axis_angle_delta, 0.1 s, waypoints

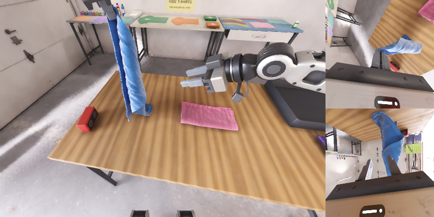R 460 -82 289, 45 74 -50, -89 43 -17, 43. L 511 135 453, 65 0 -76, -74 -24 -63, 3. Base. Head 0 48. Camera 119 0 519, 67 0 -74, 0 -100 0

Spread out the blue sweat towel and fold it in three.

right position: -1.2 0.7 0.8; rotation: 0.98 0.15 0.09 0.5
left position: -1.0 -0.3 2.5; rotation: 0.64 -0.45 -0.62 0.6; gripper: 0.1
base: 0.0 0.0 0.0
